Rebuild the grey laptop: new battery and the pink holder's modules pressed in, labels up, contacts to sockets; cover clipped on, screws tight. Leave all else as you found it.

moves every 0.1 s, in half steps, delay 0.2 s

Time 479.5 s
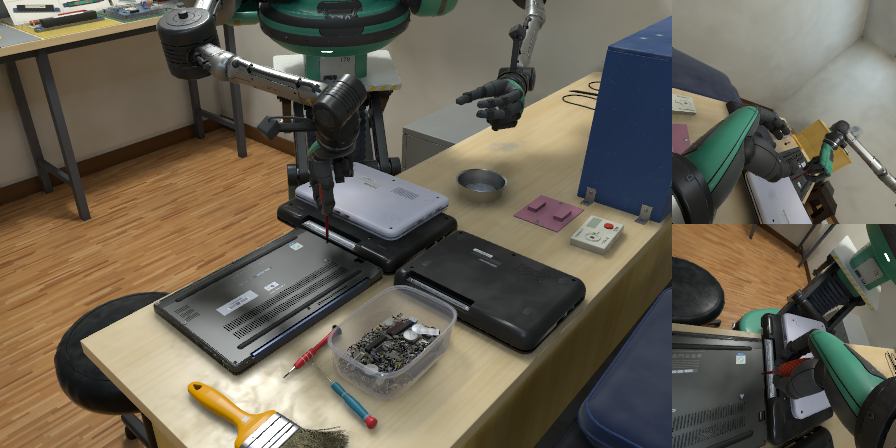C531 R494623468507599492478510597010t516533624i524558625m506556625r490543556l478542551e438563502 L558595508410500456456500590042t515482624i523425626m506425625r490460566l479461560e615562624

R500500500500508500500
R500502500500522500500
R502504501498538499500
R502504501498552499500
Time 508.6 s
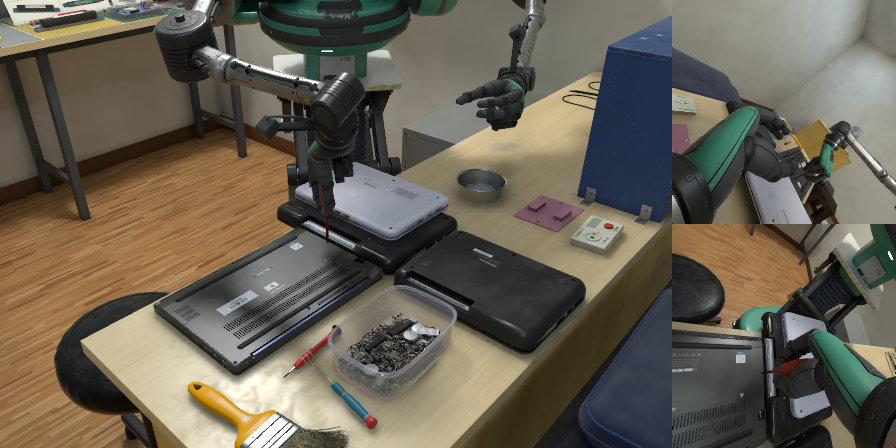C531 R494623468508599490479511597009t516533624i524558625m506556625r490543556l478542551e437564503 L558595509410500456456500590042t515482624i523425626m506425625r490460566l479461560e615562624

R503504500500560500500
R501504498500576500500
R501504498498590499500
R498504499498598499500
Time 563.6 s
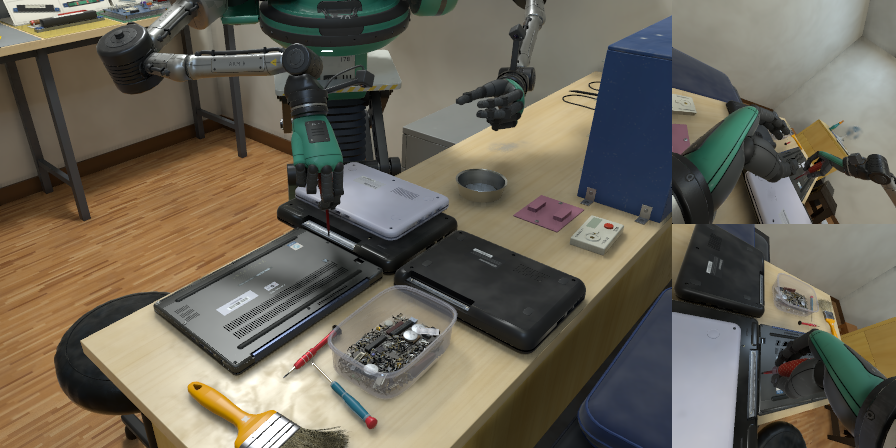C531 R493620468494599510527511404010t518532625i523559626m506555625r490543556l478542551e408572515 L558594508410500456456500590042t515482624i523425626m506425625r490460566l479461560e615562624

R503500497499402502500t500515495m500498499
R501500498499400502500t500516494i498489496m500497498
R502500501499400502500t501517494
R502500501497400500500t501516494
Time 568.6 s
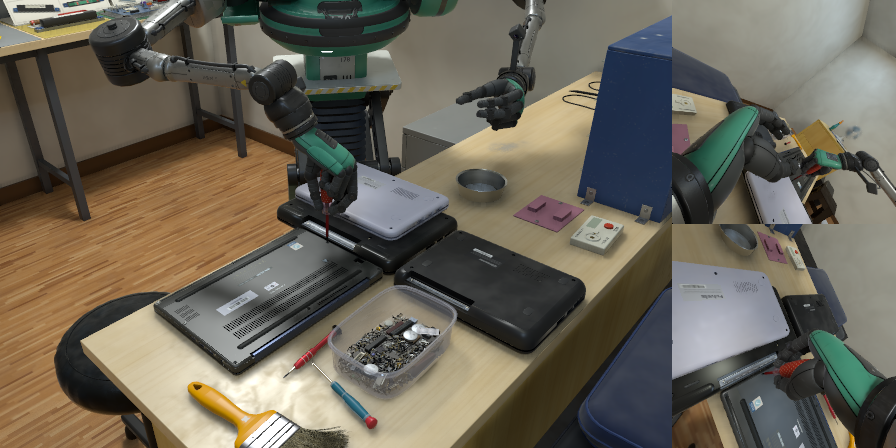C531 R494623468486599493598513482009t514532624i524556625m507557625r490543556l478542551e405569516 L558594509410500456456500590042t515482624i523425626m506425625r490460566l479461560e615562624

hold
R496514502502502501500
R497514500502512501500
R497514500502520501500
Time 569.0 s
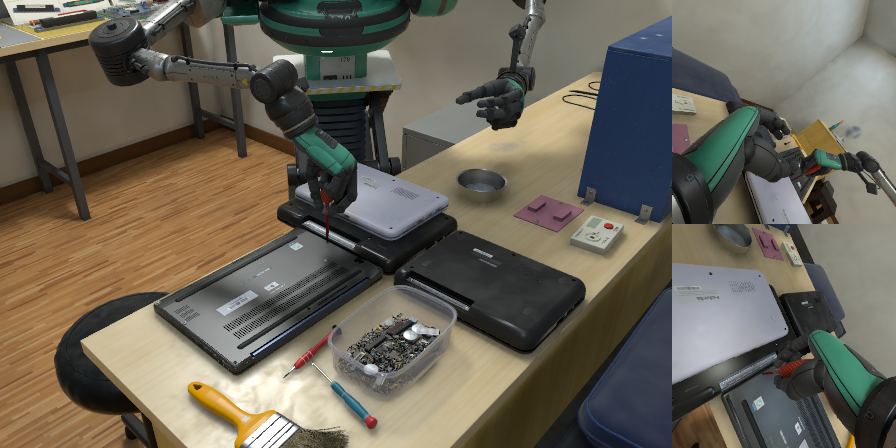C531 R494623468486599494597513480009t513532624i524556625m506556624r490543556l478542551e405569516 L558594509410500456456500590042t515482624i523425626m506425625r490460566l479461560e615562624

R496514499502526501500
R496514499502526501500t510522493i497491496m500494498
R496514499502526501500
R497514500502526501500
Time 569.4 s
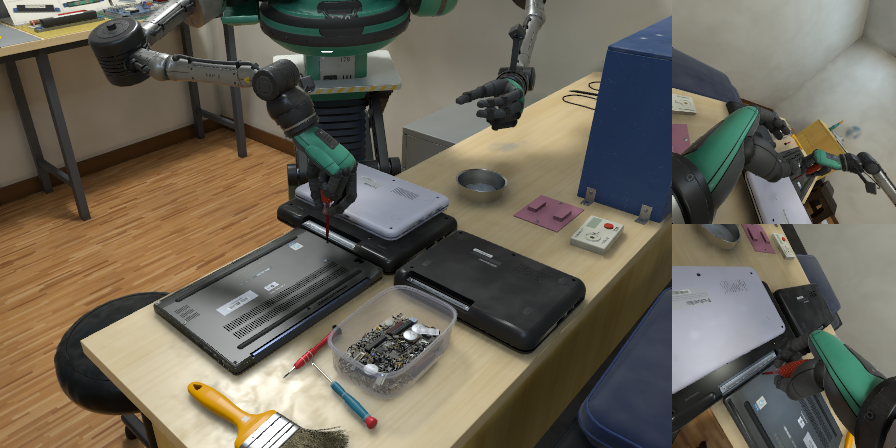C531 R494623468485599495594513468009t513533624i524556625m506556624r490543556l478542551e405569516 L558594509410500456456500590042t515482624i523425626m506425625r490460566l479461560e615562624

R497514500500518500500
hold
hold
hold
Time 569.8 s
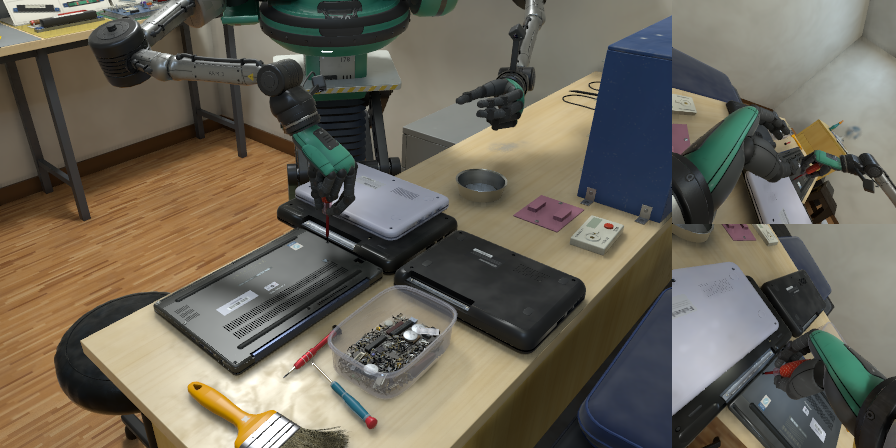C531 R494623468484599498588513454009t513533624i524557625m506557625r490543556l478542551e404570516 L558594509410500456456500590042t515482624i523425626m506425625r490460566l479461560e615562624

R497514500502488501500
R496512502502474501500t511522492m500493497
R494512501503468500500
R496512499503468500500
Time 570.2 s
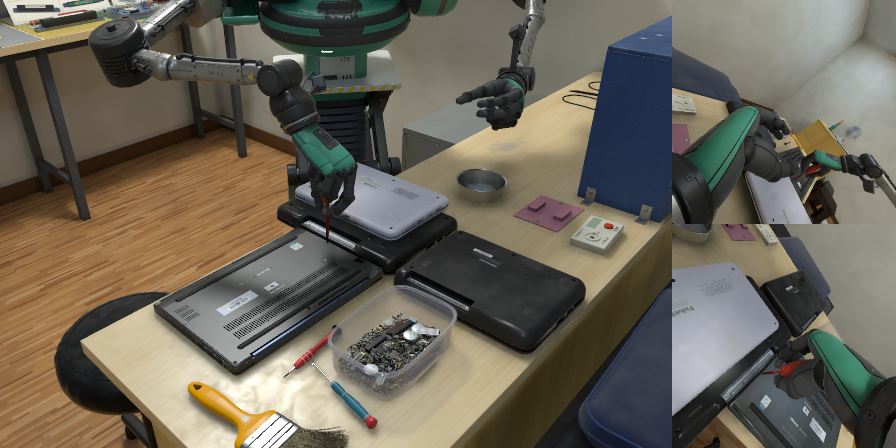C531 R494623468484599497589513457009t513533624i524557625m506557625r490543556l478542551e404570516 L558594509410500456456500590042t515482624i523425626m506425625r490460566l479461560e615562624

R497510500502466501500e504494495
R496510502502466501500
R494508501502468501500
R496508499500468500500
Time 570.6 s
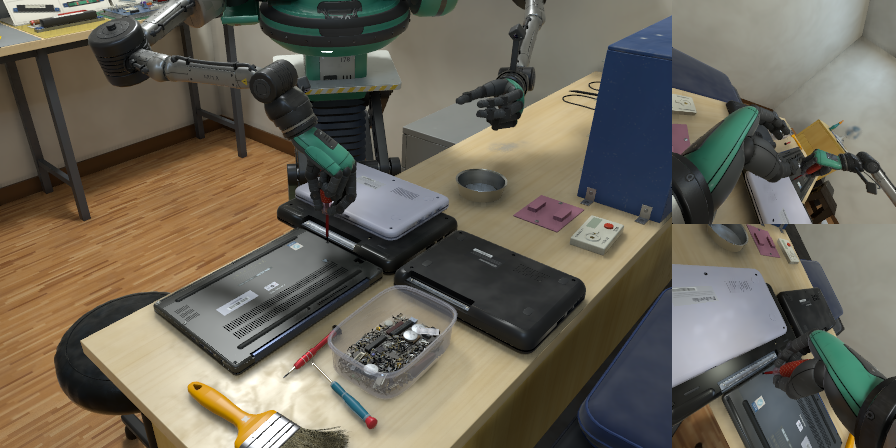C531 R494623468486599494597513479009t515533624i524557625m506556625r490543556l478542551e405569516 L558594509410500456456500590042t515482624i523425626m506425625r490460566l479461560e615562624

R496508499500466500500
R497506500502468501500
R497506500502480501500
hold
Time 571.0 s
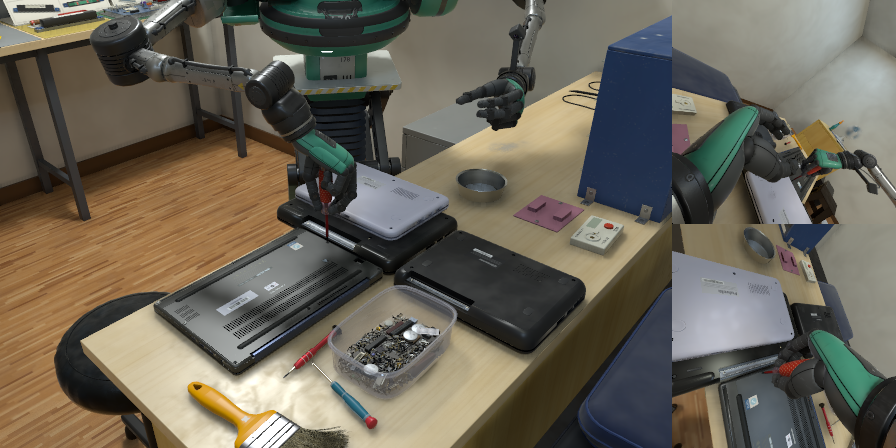C531 R494623468488599490599513503009t518533624i524558625m506556625r490543556l478542551e406569515 L558594509410500456456500590042t515482624i523425626m506425625r490460566l479461560e615562624

Rt505521492i498488496
hold
Rt504520492i498489496
R497502500t503519493m500495498
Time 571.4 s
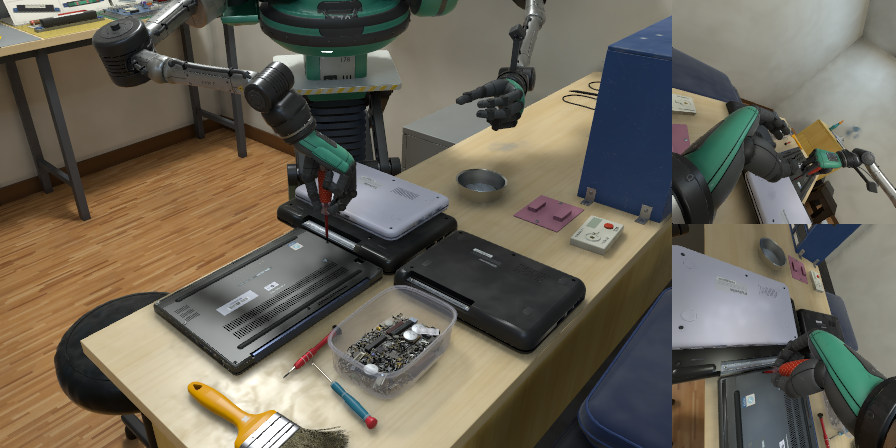C531 R493623468488599490598513512009t519533624i524558625m506556625r490543556l478542551e407569514 L558594509410500456456500590042t515482624i523425626m506425625r490460566l479461560e615562624

R497496500i497490496
R499490502t503518494
R500484500t502515495i497491497m500497499
Rt501512496i498492497m500499499
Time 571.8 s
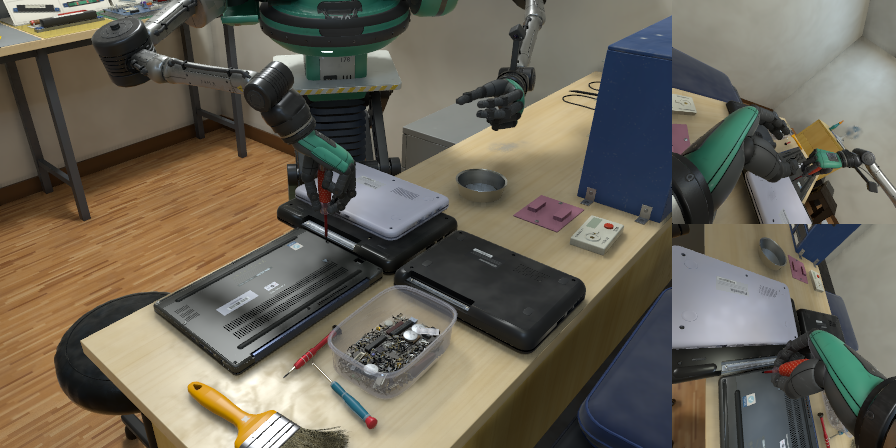C531 R493623468488599490598513512009t519533624i525558625m506556625r490543556l478542551e407569514 L558595508410500456456500590042t515482624i523425626m506425625r490460566l479461560e615562624

Rt500512496
hold
Rt499512497i499492498
R500498500
